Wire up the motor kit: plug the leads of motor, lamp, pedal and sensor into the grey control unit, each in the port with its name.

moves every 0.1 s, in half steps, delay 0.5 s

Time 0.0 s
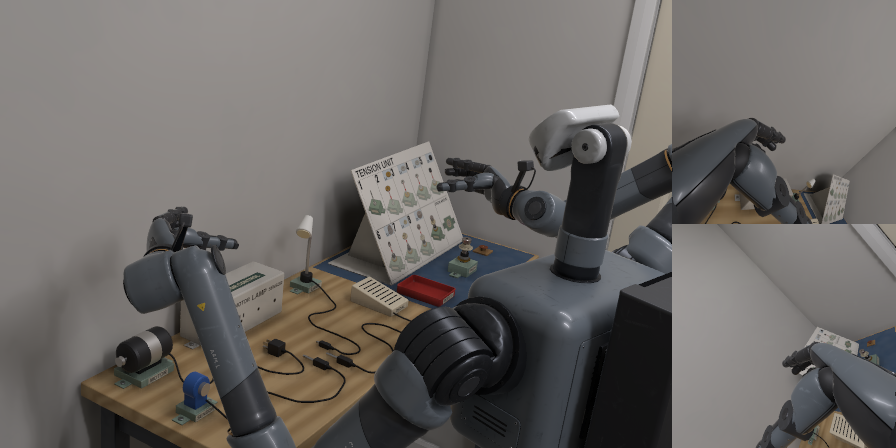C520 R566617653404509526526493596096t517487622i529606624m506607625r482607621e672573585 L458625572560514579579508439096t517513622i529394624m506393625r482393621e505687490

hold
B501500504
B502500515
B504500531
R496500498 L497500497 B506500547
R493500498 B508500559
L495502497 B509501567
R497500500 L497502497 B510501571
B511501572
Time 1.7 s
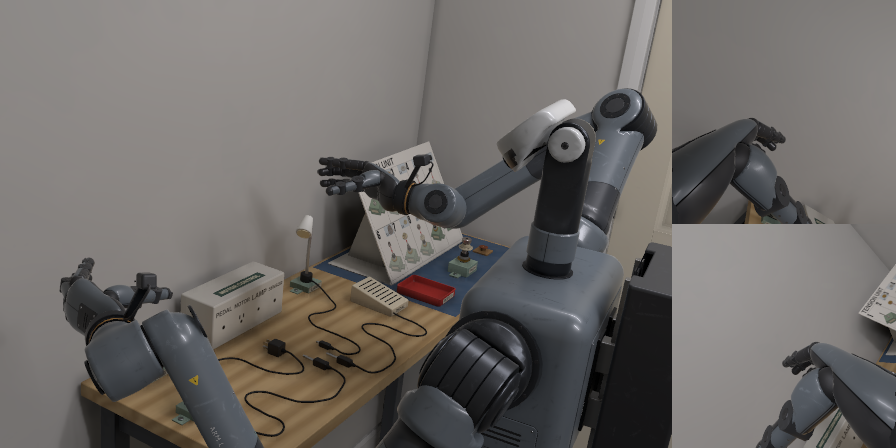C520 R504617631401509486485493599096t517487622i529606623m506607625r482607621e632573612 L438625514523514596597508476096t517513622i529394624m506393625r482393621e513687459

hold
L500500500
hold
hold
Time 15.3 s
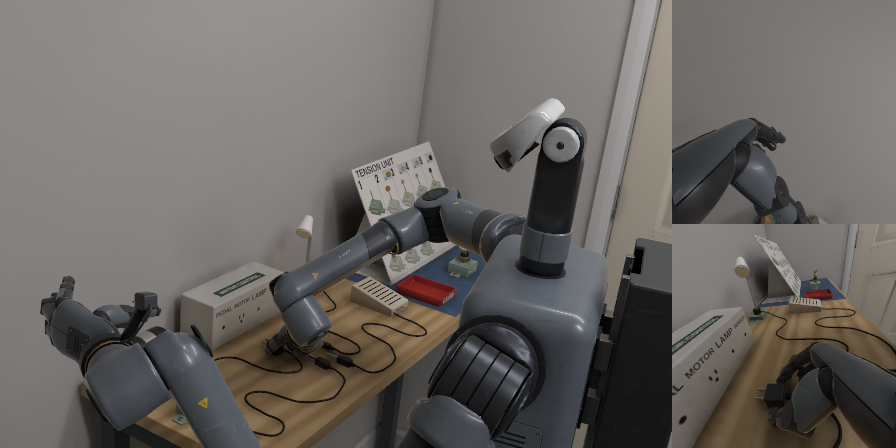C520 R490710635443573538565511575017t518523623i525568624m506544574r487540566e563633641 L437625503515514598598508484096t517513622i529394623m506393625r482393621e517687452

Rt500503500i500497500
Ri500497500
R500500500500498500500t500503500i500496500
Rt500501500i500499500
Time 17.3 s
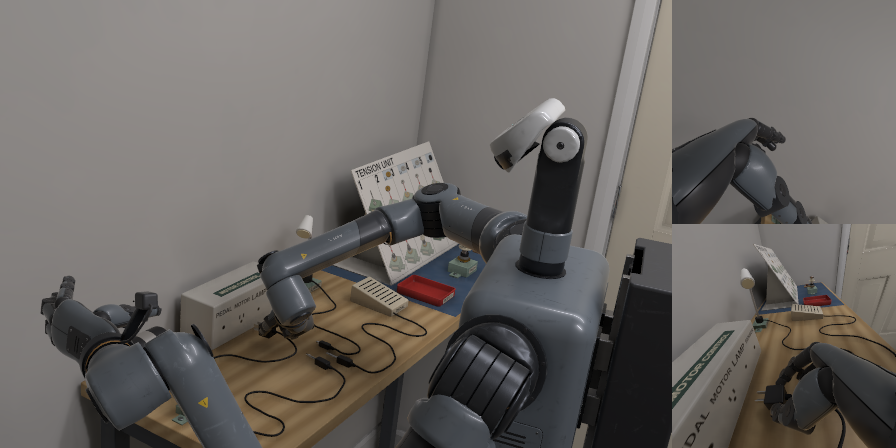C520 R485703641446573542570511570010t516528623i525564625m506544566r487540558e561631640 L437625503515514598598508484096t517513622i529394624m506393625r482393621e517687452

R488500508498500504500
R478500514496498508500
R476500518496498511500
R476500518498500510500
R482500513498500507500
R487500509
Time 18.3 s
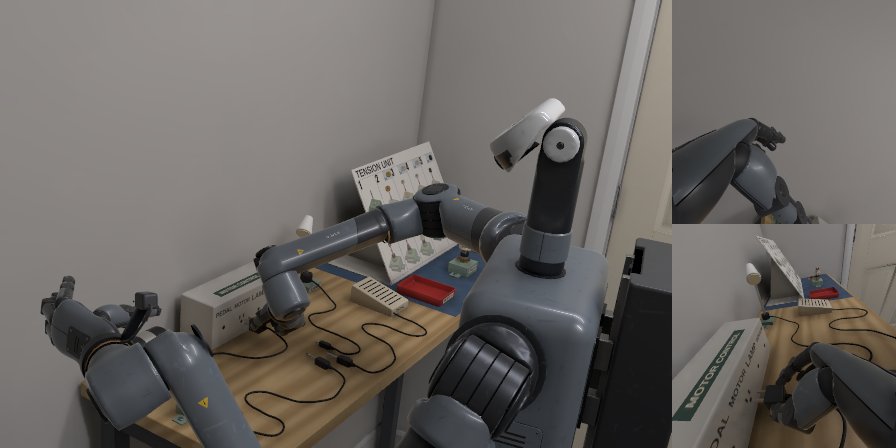C520 R479702645441570540569518570010t516528623i525564625m506545563r487542557e561631640 L437625503515514598598508484096t517513622i529394624m506393625r482393621e517687452

hold
hold
R498500501500506500500t504517495i498483494m500500501
R496500501500512500500t505527490i498474488
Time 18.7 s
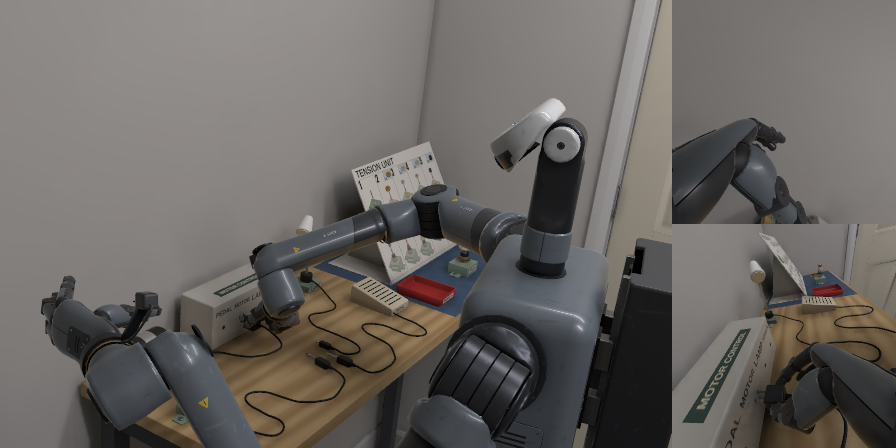C520 R477702647440570540568519570010t516528623i525564625m506545563r487542557e560631640 L437625503515514598598508484096t517513622i529394624m506393625r482393621e517687452

R493500501500514500500t506529489i498472487r500501500
R490502503500514500500t507530488i498471486
R488502505500512500500m500500499
R485502507500510500500t508529489
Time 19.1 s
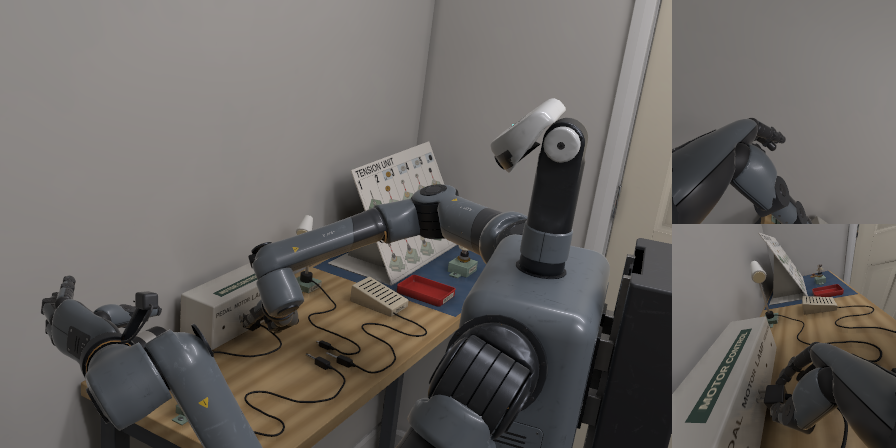C520 R477702647440570540568519570010t516528623i525564625m506545563r487542557e560631640 L437625503515514598598508484096t517513622i529394624m506393625r482393621e517687452

R484502509500508500500
R481504511500506500500
R478506514
R478506514
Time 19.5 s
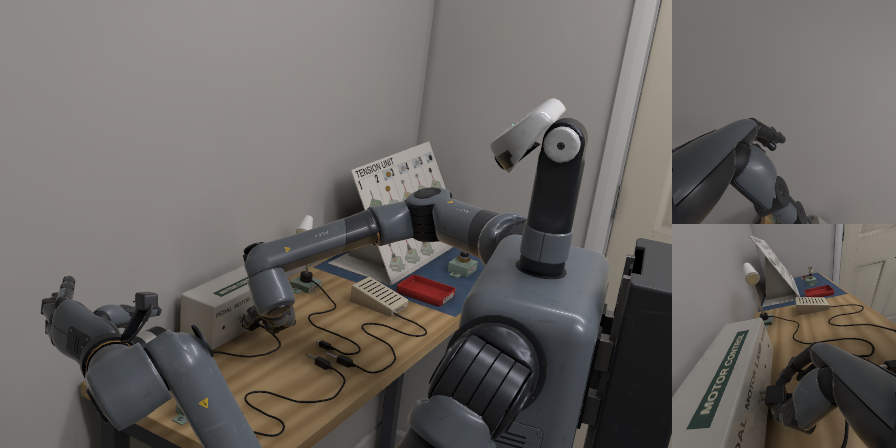C520 R476702647444570545575519564008t515529623i525563624m506545564r486543557e557633638 L437625502515514598598508484096t517513622i529394623m506393625r482393621e517687452

R478506514t511527490
R480506514
Rt507526490
hold
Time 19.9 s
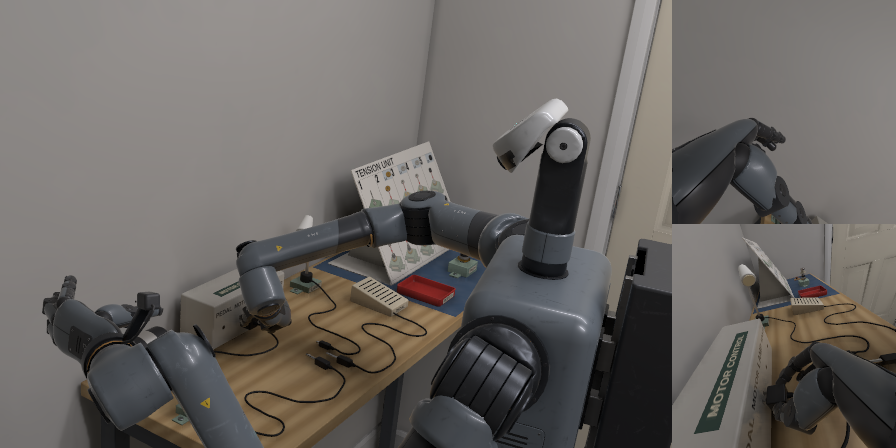C520 R474702647447570548579519559007t513531622i525564625m506545563r486543557e554634636 L438624502515514598598508484096t517513622i529394623m506393625r482393621e517687452

hold
R483508511
hold
R487508509t508522492i498472488r500500499
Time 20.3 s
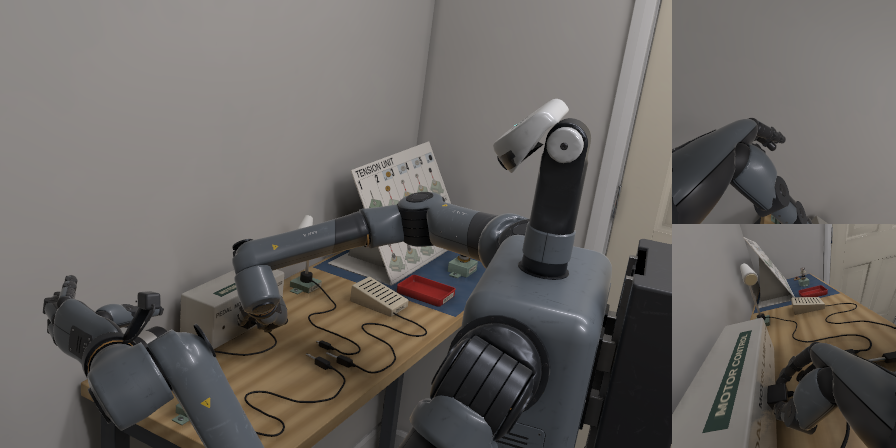C520 R473702648447570548579519559007t513532622i525565625m506545563r486543557e553634635 L438624502515514598598508484096t517513622i529394624m506393625r482393621e517687452

R492506506500492500500t507518495i498476491
R498504504500484500500t507514496i498479493
R504502502502482499500t507512497i499482494
R509502498502482499500t506511498i499484495
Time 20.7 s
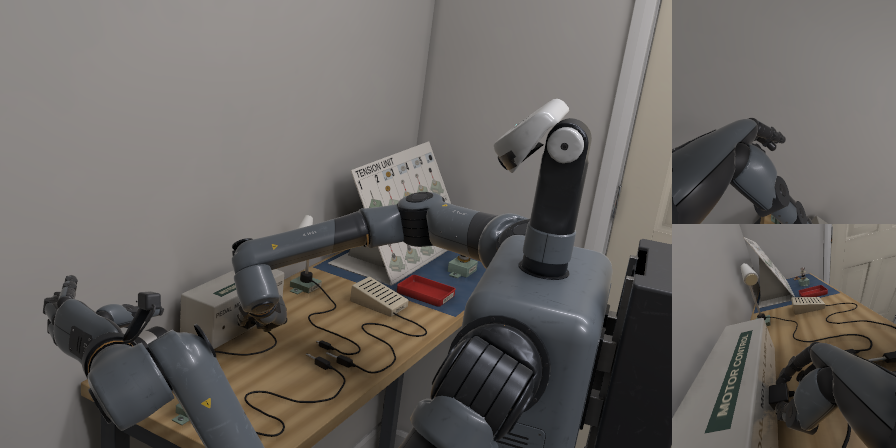C520 R472702648447570548579519558006t511533621i525565625m506545563r486543557e552634635 L438624502515514598598508484096t517513622i529394624m506393625r482393621e517687452

Rt504511498i499486496
R502500496500496500500t502511497i499487496
R503500497t501510497 L500500500
Ri499488496
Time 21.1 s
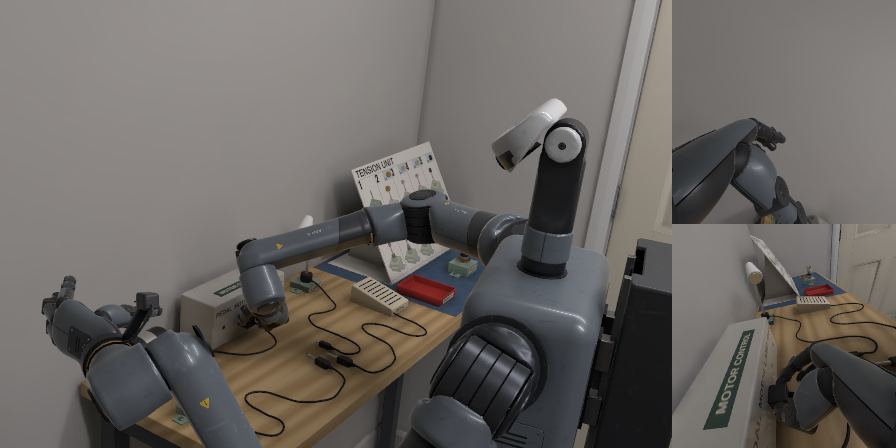C520 R473702648444570545575519564007t512531622i525565625m506545563r486543556e554633636 L438625502515514598598508484096t517513622i529394624m506393625r482393621e517687452

Rt501507498i499491498
Rt501503500i500497500
R500500497t501500500i500501500
R500500497500498500500t500499500i500502500
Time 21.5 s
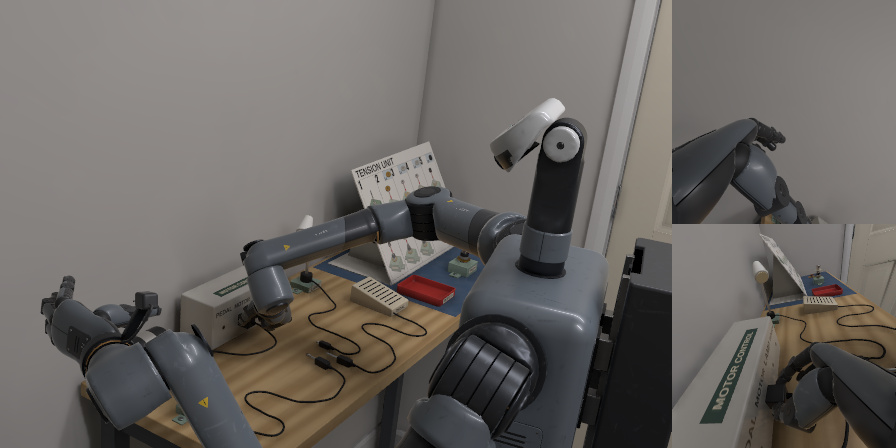C520 R473702648441570542571519568009t514530623i525565625m506545563r486543556e557632638 L437625503515514598598508484096t517513622i529394624m506393625r482393621e517687452

R500498497t500501500i500499500 L502500499
R510482494t499500500i500499500
R522466486t500497500i500502500
R537458482499500498500t501494500i500505499m500499504r500499504
R550462481499500496500t502494500i500504499m500500506r500497506
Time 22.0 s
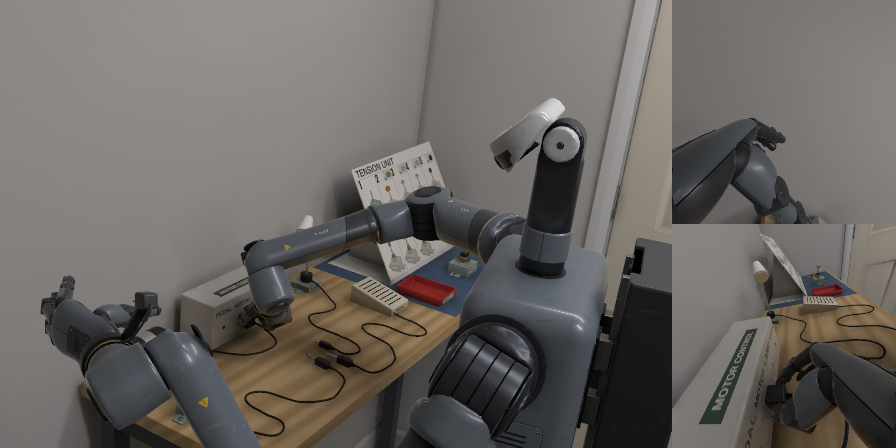C520 R473702648441570542571519568011t514528623i525566625m506545563r486543556e557632638 L437625503515514598598508484096t517513622i529394623m506393625r482393621e517687452

R566476486496502493500t502496500m500500506r500497507
R579494488494502490500m500500506r500499506
R587508489495502488500i500499500m500500505r500500505
R589518487495502488500m500500505
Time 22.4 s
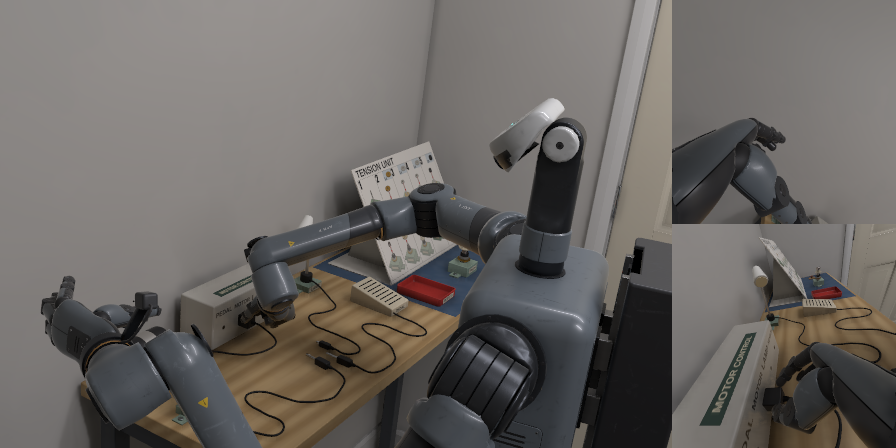C520 R475699647441570541570519569012t514528623i525567626m506545563r486543556e560630639 L437625503515514598598508484096t517513622i529394623m506393625r482393621e517687452

R587526489497502490500m500500503
R582530491498502491500
R564526492496502493500
R544520494
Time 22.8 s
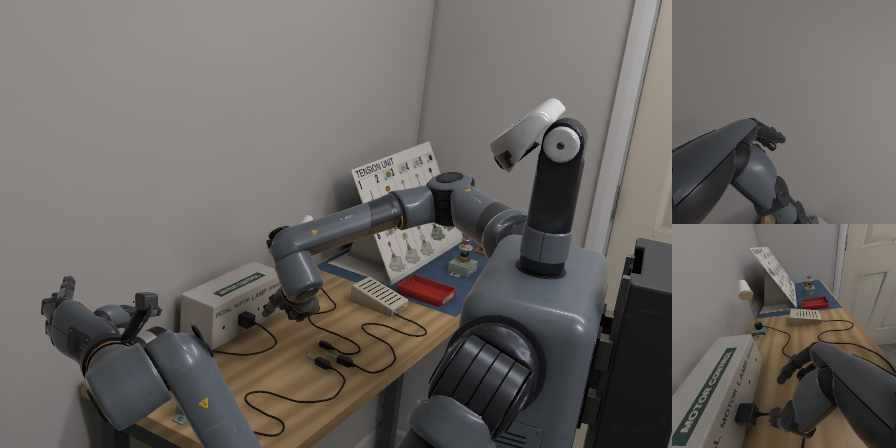C520 R489693643445573539571517568019t516522623i526571625m506544570r487540563e569625643 L437625503515514598598508484096t517513622i529394623m506393625r482393621e517687452

R523510496
R507504499499500498500 L499500498
R500500500
hold
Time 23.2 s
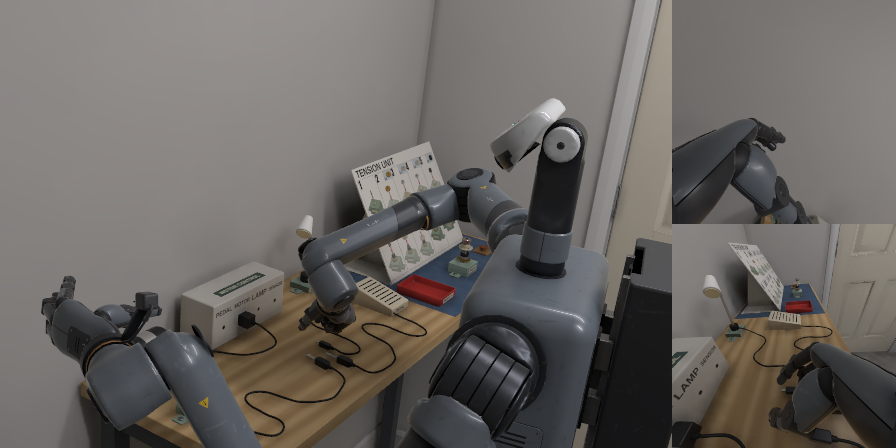C520 R508698640450578538573514567019t516522623i526570625m506544575r487540566e579623646 L437625503515514598598508484096t517513622i529394624m506393625r482393621e517687452

R500502503t501502500i500498500
R503514513502502499500t501504500i500496500
R507528523502504499500
R505536525500504500500t500504500i500496500
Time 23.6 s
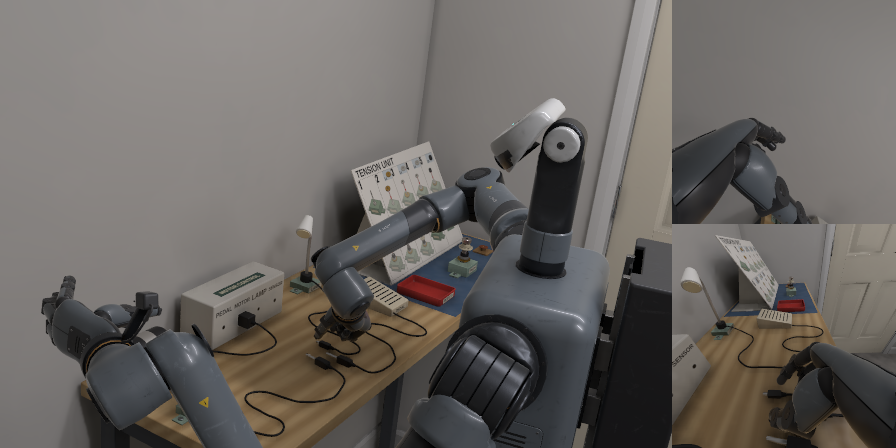C520 R514701639452580537573514567019t516522623i526570625m506544575r487540566e582623646 L437625503515514598598508484096t517513622i529394624m506393625r482393621e517687452

R506536519500504500500t500500501i500499500
R503532510t500502500i500497500
R503526503t500501500i500499500
R502516499t500503500i500498500
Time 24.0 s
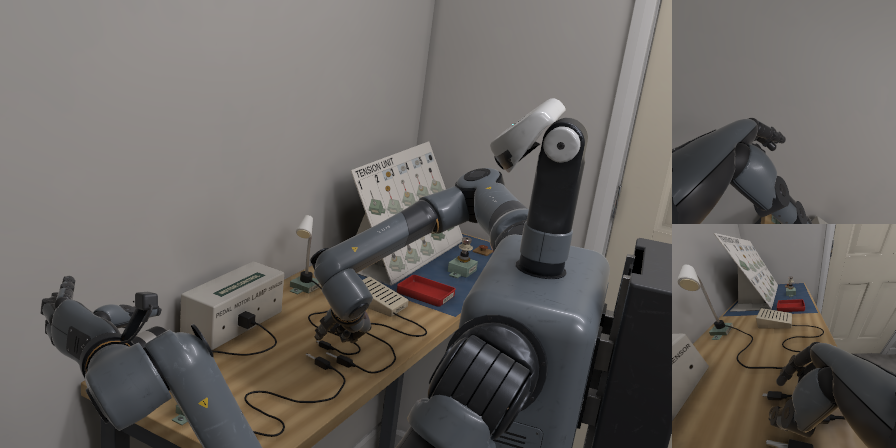C520 R515703641453580538574513566015t517524623i525568625m506544575r487540566e582623646 L437625502515514598598508484096t517513622i529394624m506393625r482393621e517687452

Rt500506499i499495499m500500498r500500499
R500504500t500510498i499491498m500500497r500500497
Rt500510497i499491497
Rt499501500i500501501m500500502r500500501
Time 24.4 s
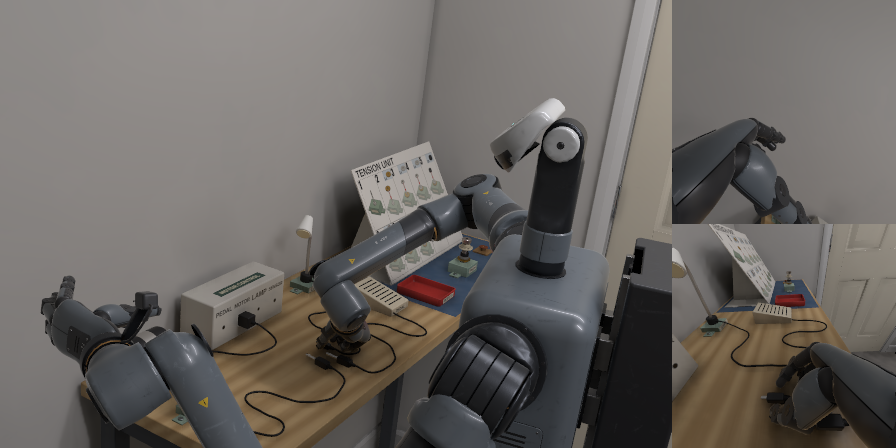C520 R516710644454580539576513564012t517526624i525565625m506544575r487540566e582626646 L437625503515514598598508484096t517513622i529394624m506393625r482393621e517687452

R501500502500502500500t498497501
Rt499501500i500500501m500500502r500500502
R498500501t499507499i499494498m500500497r500501498
Rt500510498i499491497r500500497
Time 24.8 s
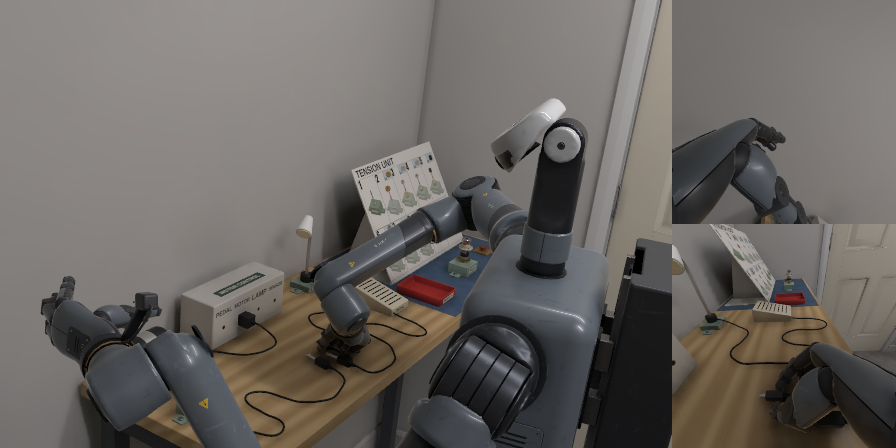C520 R516711644453580539575513564004t518531623i525559623m506544572r487540565e581627646 L437625502515514598598508484096t517513622i529394624m506393625r482393621e517687452

Rt500509498r500500497
R500500500t500508498i499493498m500500497r500500497
Rm500500497r500500497
R503496500t501508498m500500497
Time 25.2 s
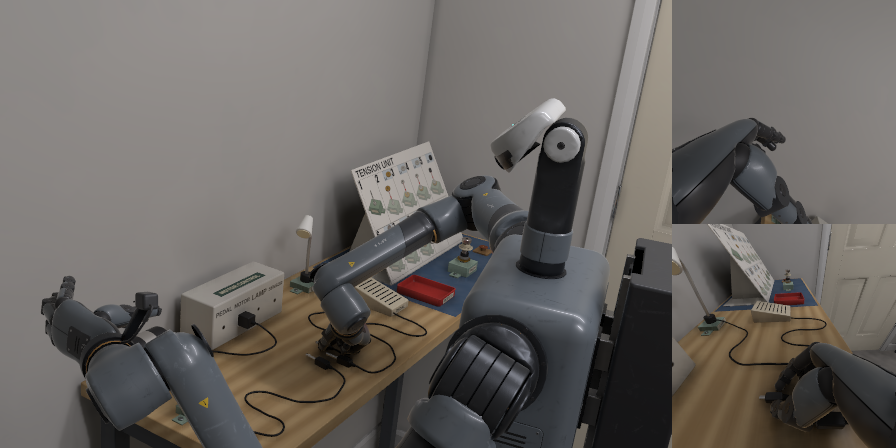C520 R516711644454580539576513564004t518531623i525560624m506544575r487540566e581627646 L437625503515514598598508484096t517513622i529394624m506393625r482393621e517687452

R504478499m500500497r500500497
R502454499500498500500t501504499i500497499m500500497
R486442502t501502499i500498499r500501498
R464446510500498500500r500501500
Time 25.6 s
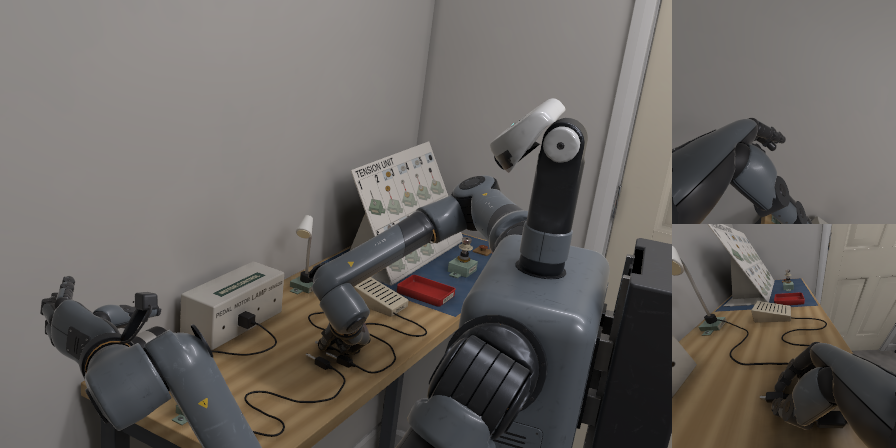C520 R515711644454580539576513564000t517534623i524557624m506544570r487541562e581627646 L437625503515514598598508484096t517513622i529394624m506393625r482393621e517687452

R436468520500496500500m500500501e466492494
R415492530500496500500
R411506534500496500500
R420512536t501504499i500496499
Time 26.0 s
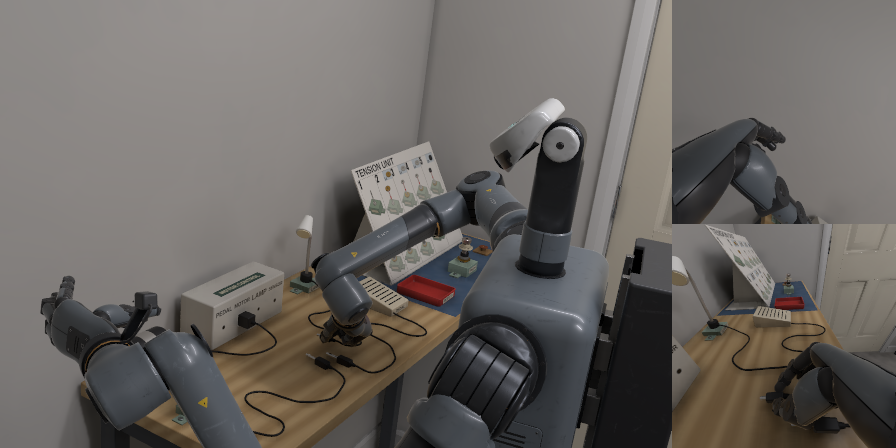C520 R516705644454580539576513564000t517534623i524557624m506544566r487541559e583624646 L437625503515514598598508484096t517513622i529394623m506393625r482393621e517687452

R441514532500498500500t501505499i499495499m500500499
R457512526t501507499i499494499r500501499
R472506516i499493498m500501498r500501498
R485502510t502508498i500492497m500501498
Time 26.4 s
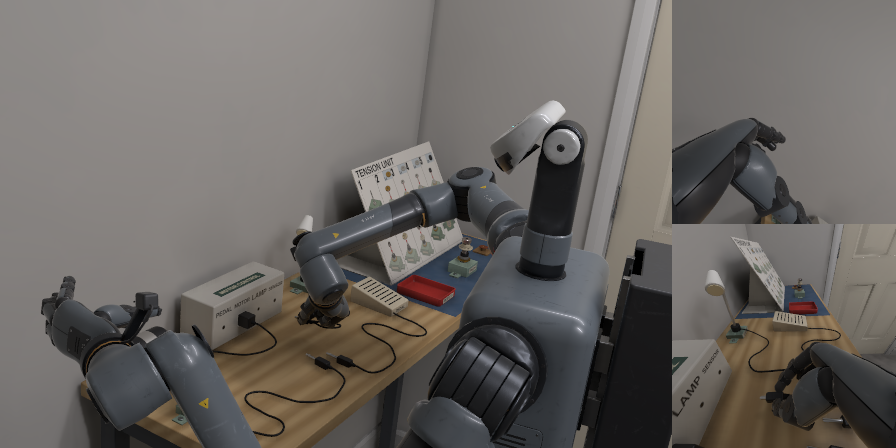C520 R501699649453580537574513566001t517533623i524558624m506544567r487542559e578623646 L437625503515514598598508484096t517513622i529394623m506393625r482393621e517687452

R491500505t502507498i500493497m500501498
R494500505t502504499i500497499
Rt502503499i500498499m500499501r500500501
Rt501503499m500499502r500499502
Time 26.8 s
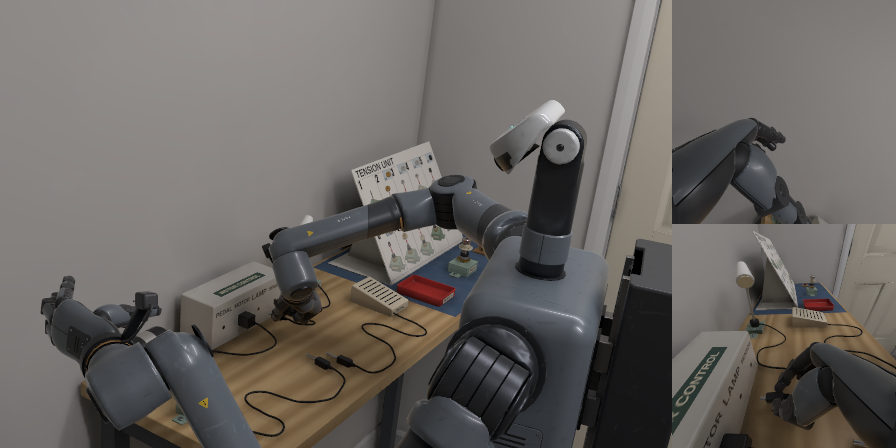C520 R489702656453580537574513567000t517534623i524557625m506544566r487542559e569627643 L437625503515514598598508484096t517513622i529394623m506393625r482393621e517687452

Rm500499503
Rr500499502
R498498501
R490498506503498500500
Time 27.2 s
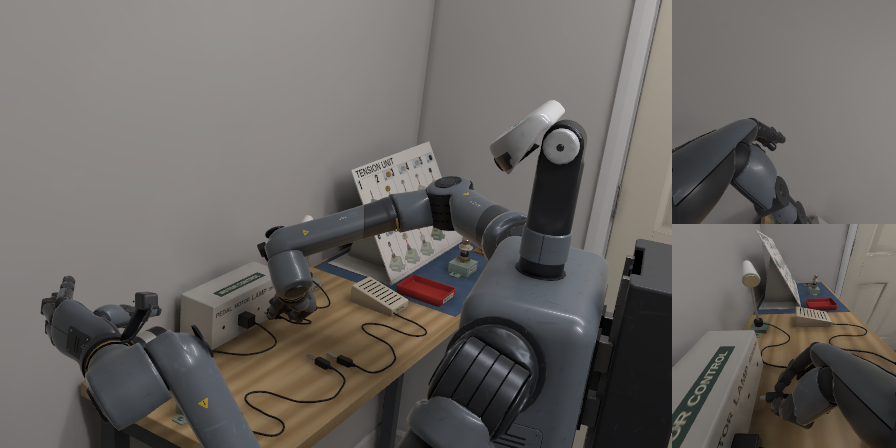C520 R487702657453580537573513567001t517534623i524557624m506545564r486543557e567627643 L437625503515514598598508484096t517513622i529394623m506393625r482393621e517687452

R479498512503494500500
R480500514502496499500
R485500510
R491500505
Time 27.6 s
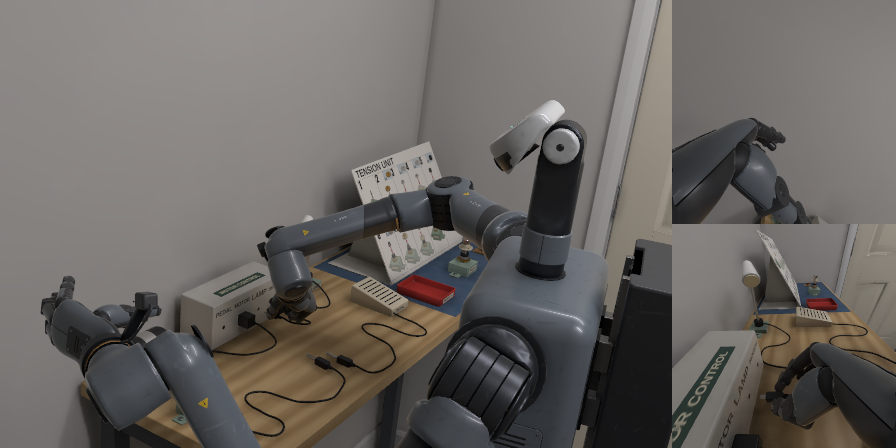C520 R487702657453580537573513567001t518534623i524558624m506544567r487541559e567627643 L437625503515514598598508484096t517513622i529394624m506393625r482393621e517687452

hold
hold
hold
R499502498500516500500t501507499i499493498
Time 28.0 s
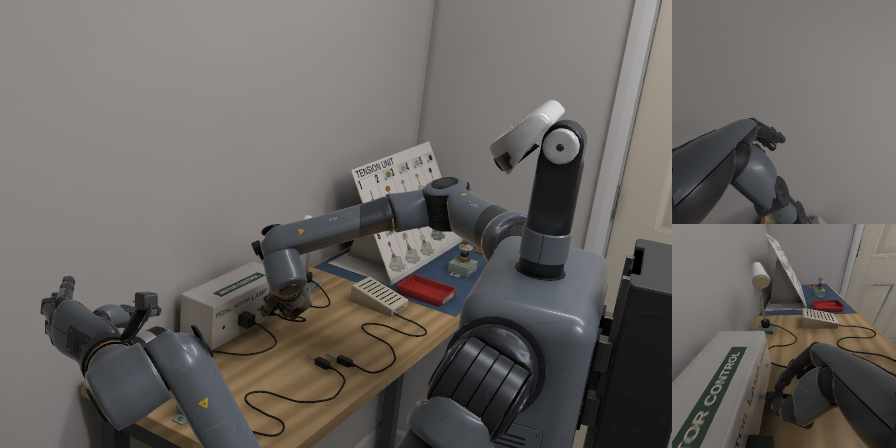C520 R483702659452580537572512569001t517534623i524558624m506544567r487541560e566628642 L437625503515514598598508484096t517513622i529394624m506393625r482393621e517687452

R496502498500530500500t502511497i499488496m500500499r500500499
R490502498500534500500t502512496i499487495m500501498r500501498
R486502502500532500500t503514495i499486494
R484504506500528500500t505516494i499484493m500501498r500501498
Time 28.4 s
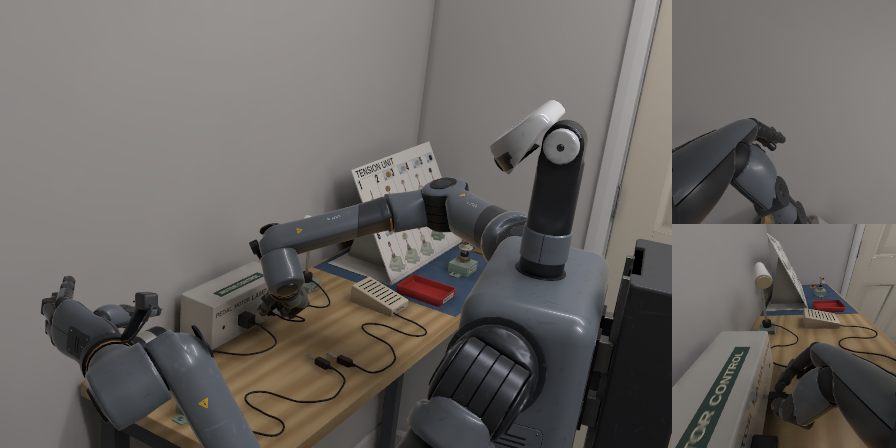C520 R483702660452580537572512568001t517534623i524558624m506544567r487541560e565628642 L437625503515514598598508484096t517513622i529394624m506393625r482393621e517687452

R484504509500522500500t506519493i499481491m500500498
R482504510500512500500t507521492i498478489
R482504513500506500500t508523491i498475487
R480506514t509525489i498472484
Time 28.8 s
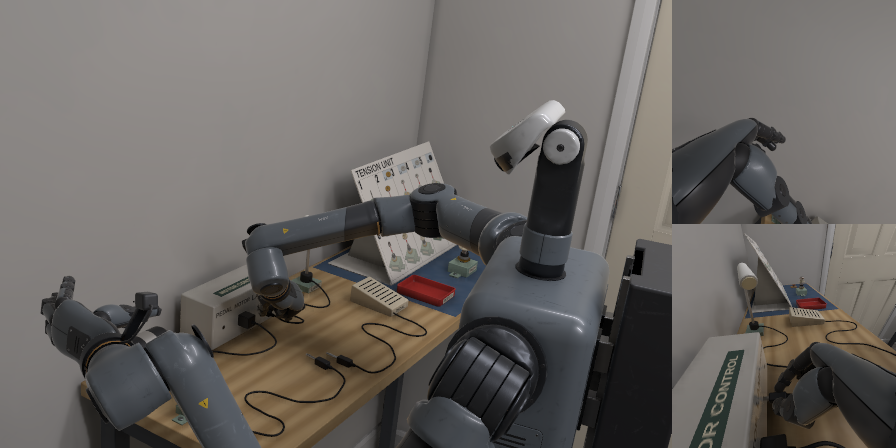C520 R482702660460580546584512553000t516535623i524557624m506545566r487542559e559631639 L437625502515514598598508484096t517513622i529394624m506393625r482393621e517687452

R480506514501500502500r500500499
Rt511523490
Ri498473485
R489508509
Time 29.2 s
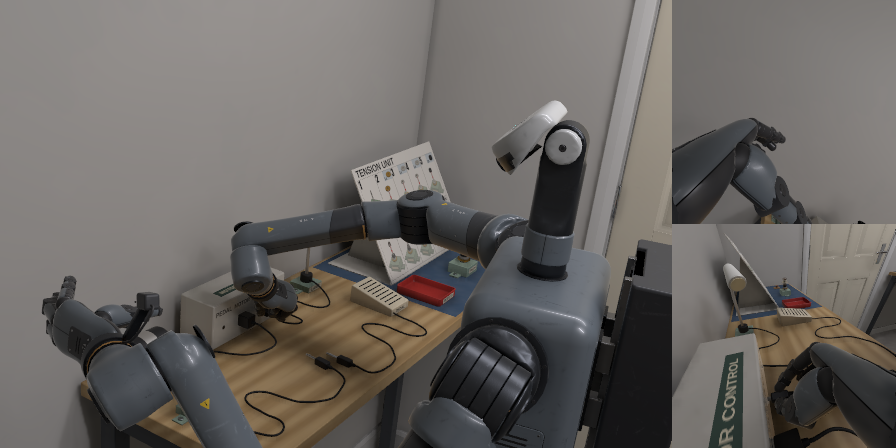C520 R480702660468580550591511541000t514538622i524557624m506545564r486542557e552633635 L438624502515514598598508484096t517513622i529394624m506393625r482393621e517687452

Rt513522491
R491508508t513519492i498475487
R495506507500488500500t512514495i498479490
R500504506500476500500t512511497i498481492
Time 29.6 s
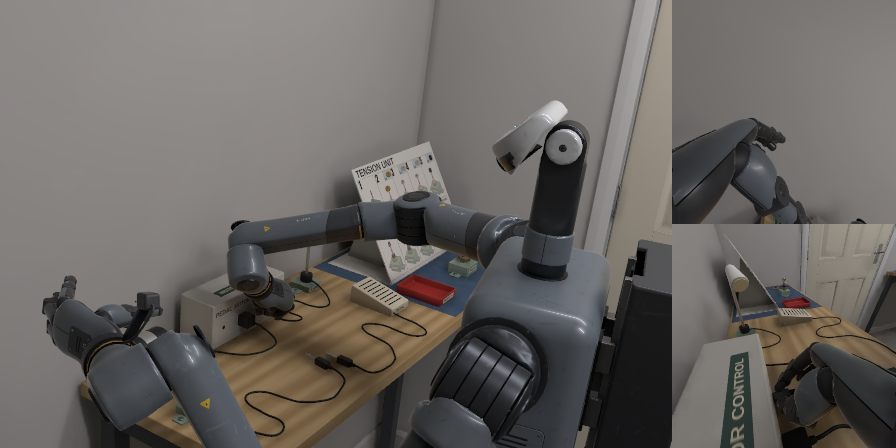C520 R479702661468580551591511540000t512540621i524557624m506545564r486542556e551634634 L438624502515514598598508484096t517513622i529394624m506393625r482393621e517687452

R505502503498470501500t512509497i499483493
R507500502498472501500t511508498i499485494
R503500500500482500500t509509497i499486494
R500500500t507509497i499488495
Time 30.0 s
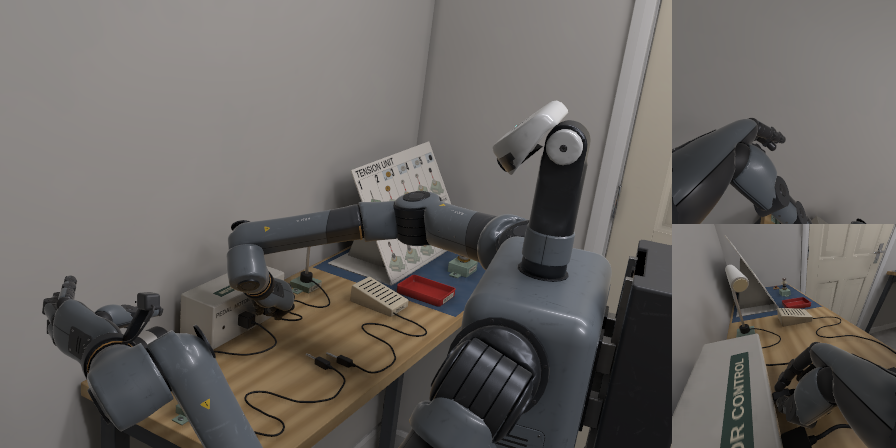C520 R479702661467579551591511540000t513540621i524558624m506545564r486542556e551634634 L438624502515514598598508484096t517513622i529394624m506393625r482393621e517687452

Rt506509497
R500500500i499489496 L498500501
Rt504506498i499492497
Rt501502499i500497499
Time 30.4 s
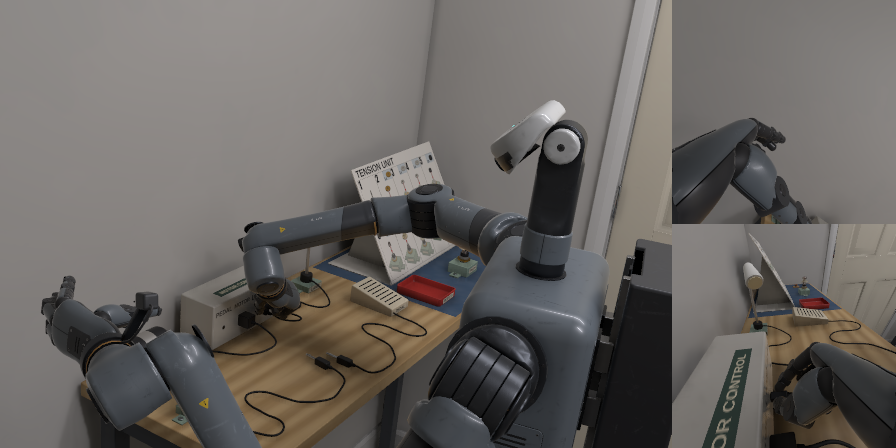C520 R480702661458580543581512557000t517536623i524557624m506545564r486542556e558631638 L437625503515514598598508484096t517513622i529394623m506393625r482393621e517687452

Rt499500500i500501500
Rt500499500 L502500499
R502496499t500499500i500502500
R513480491t501498500i500502500
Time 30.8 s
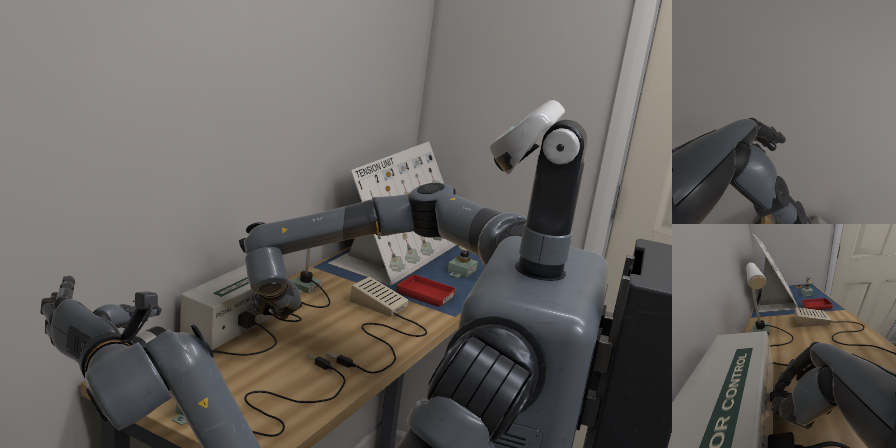C520 R480702661457580543580511558000t518535623i524557624m506545564r486542556e559630639 L437625503515514598598508484096t517513622i529394624m506393625r482393621e517687452

R525464484t501494500i501506500m500500502r500499502
R539458475500498500500t500488500i501512500m500499506r500499505
R551464464m500500506r500499505
R561480451m500500506r500499505
R570496440498498501500m500500506r500499505
R575506437r500499505
